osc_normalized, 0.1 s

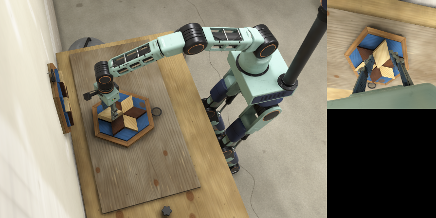R 694 22 98, 0 0 -100, 43 -90 0, 54. Base. Camera 753 865 1509, -18 -48 -86, -96 27 5

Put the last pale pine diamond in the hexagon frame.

[-0.001, 0.000, -0.035, 0.000, 0.000, 0.000, 0.36, 0.000, 0.000, 0.000]
